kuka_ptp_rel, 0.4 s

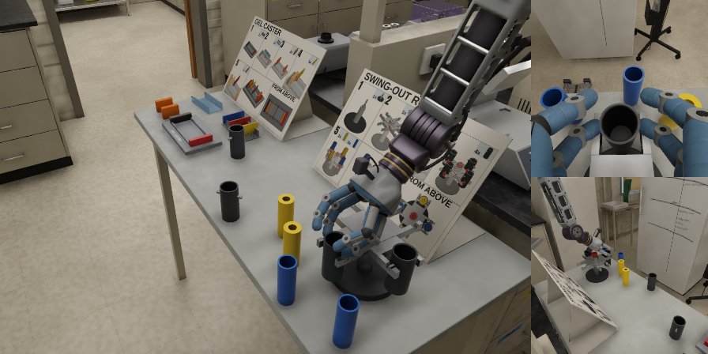R joints 12 41 125 116 42 -72, 767 31 147, 58 49 -65, 63 -77 -1, 43, tips 18 -30 147, 18 29 147, -18 27 146, -18 -27 146. Torso joints 549. Base. Camera 792 602 680, 14 -80 -58, -99 -17 0

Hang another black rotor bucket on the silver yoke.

GRIP(59.1)
SET_thumb({thumb_x 0.0, thumb_y -5.0, thumb_z 0.0})
SET_index({index_x 0.0, index_y 4.8, index_z 0.0})
SET_middle({middle_x 0.0, middle_y 12.3, middle_z 1.4})
SET_ring({ring_x 0.0, ring_y -12.8, ring_z 1.5})
